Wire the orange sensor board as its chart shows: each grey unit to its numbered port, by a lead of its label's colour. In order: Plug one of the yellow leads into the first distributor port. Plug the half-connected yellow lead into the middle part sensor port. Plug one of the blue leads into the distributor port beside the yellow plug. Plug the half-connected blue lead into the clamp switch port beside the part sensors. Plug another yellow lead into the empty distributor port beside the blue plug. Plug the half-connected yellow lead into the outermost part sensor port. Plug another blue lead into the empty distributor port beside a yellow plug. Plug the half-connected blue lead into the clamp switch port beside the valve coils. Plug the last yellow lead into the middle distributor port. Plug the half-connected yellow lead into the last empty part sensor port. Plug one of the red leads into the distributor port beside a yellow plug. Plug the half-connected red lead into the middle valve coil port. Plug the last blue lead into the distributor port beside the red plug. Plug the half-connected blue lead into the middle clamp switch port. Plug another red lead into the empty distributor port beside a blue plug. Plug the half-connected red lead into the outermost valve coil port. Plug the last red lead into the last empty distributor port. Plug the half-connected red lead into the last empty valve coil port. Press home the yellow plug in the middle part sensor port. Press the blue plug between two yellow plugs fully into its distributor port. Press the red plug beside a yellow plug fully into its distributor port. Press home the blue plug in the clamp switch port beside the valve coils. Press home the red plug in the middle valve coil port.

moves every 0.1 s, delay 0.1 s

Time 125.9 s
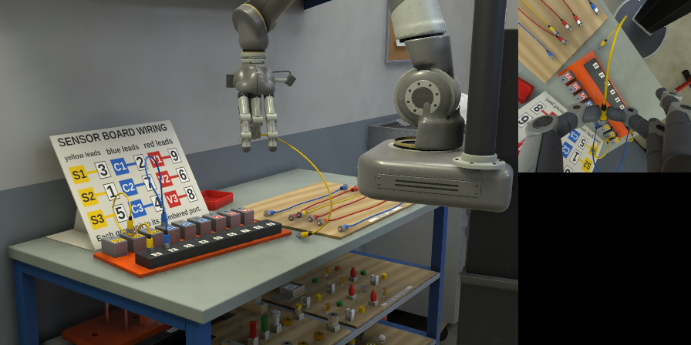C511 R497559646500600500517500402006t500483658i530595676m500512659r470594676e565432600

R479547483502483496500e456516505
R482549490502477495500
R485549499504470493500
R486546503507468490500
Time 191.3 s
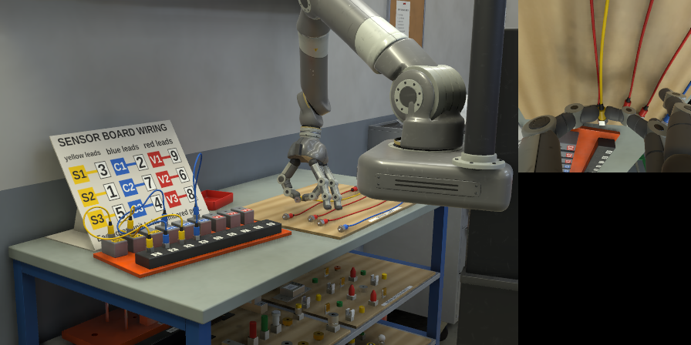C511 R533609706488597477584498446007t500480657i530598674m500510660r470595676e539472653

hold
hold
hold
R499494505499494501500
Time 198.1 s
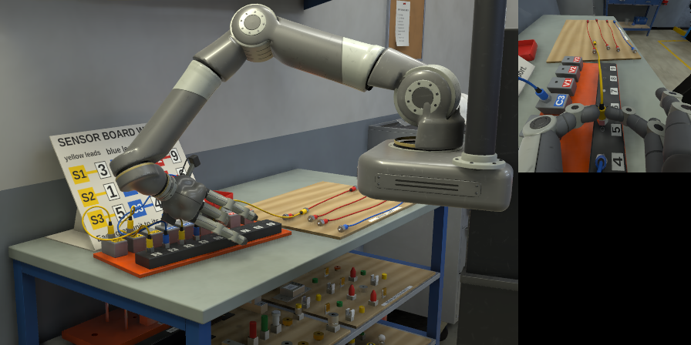C511 R477605636560555558569500428007t500480658i530595676m500510661r470595677e500496619

R500505500
R500504499
R498503497t500505497m500490494r500500499
R496502495t500506497m500488493
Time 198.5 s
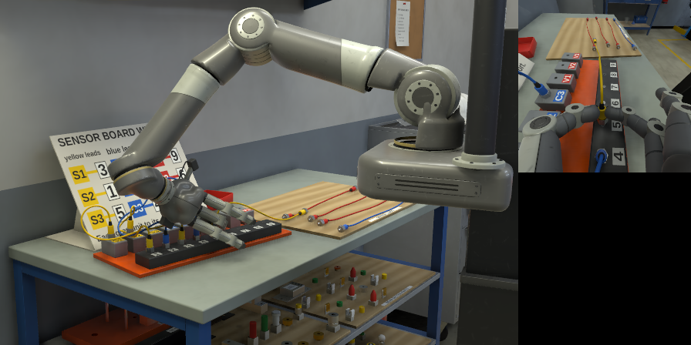C511 R477607635560555558569500428006t500480658i530595676m500510661r470595677e499497619

R496502494t500507497m500487493
R495503494t500508496m500486491
R495503494t500509496m500484490
R495503495
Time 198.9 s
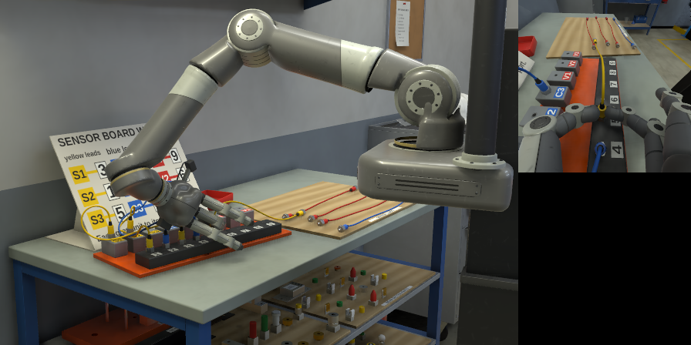C511 R475607633560555558569500428006t500480657i530595676m500510661r470595676e498498617

R497503497
Rm500483490
hold
hold
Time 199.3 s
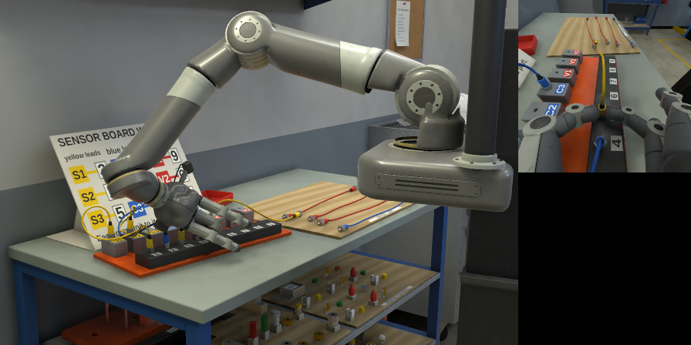C511 R474607632560555558569500428006t500480658i530595676m500510661r470595676e498499616

R500503500
hold
R500505500
R500507500
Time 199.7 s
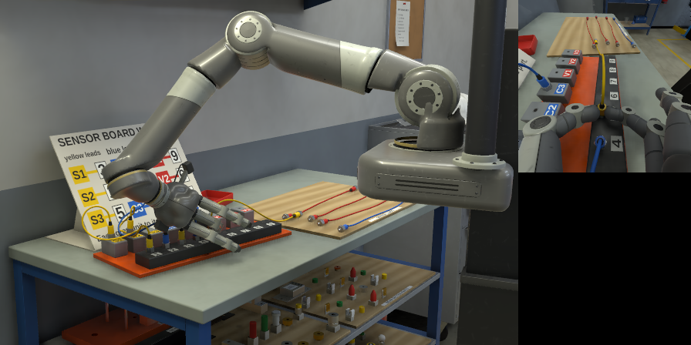C511 R474607632560555558569500428006t500480658i530595676m500510661r470595676e498499616

R500508501
R501509501
R502512501e498511503
R502511501
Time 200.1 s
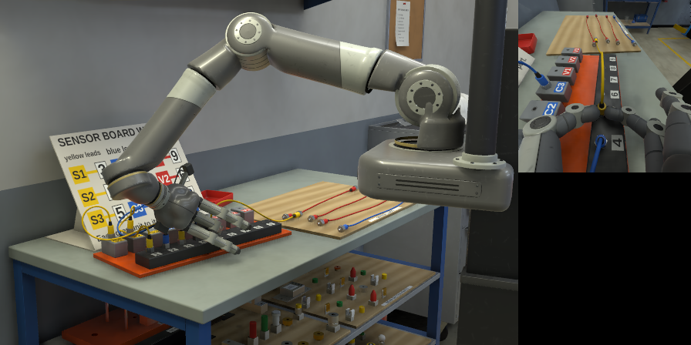C511 R474609632560556558569501428006t500480658i530595676m500510661r470595676e497500616

R502511502
hold
hold
hold
R501507501
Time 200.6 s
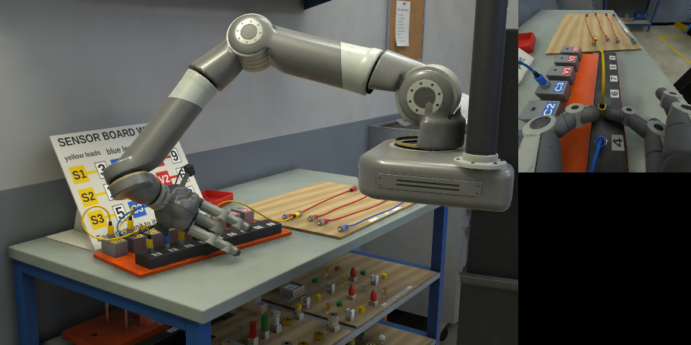C511 R474609632559556557569502427007t500480657i530595676m500510661r470595676e498501618

R500504501
R500501501
R500499501
hold
